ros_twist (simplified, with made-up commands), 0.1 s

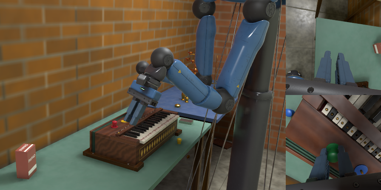R 345 -333 145, 0 0 -100, -8 100 0, 22. L 576 305 323, 46 8 -88, 58 -78 23, 15. Base. Camera 833 1236 677, -29 -92 -27, -96 29 4

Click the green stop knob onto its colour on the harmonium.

right_twist: {linear: {x: 0.000, y: 0.000, z: 0.000}, angular: {x: 0.00, y: 0.00, z: 0.00}}
right_gripper: {position: 0.037}
left_twist: {linear: {x: 0.000, y: 0.000, z: 0.000}, angular: {x: 0.00, y: 0.00, z: 0.00}}
left_gripper: {position: 0.015}
cmd_vel: {linear: {x: 0.000, y: 0.000}, angular: {z: 0.00}}
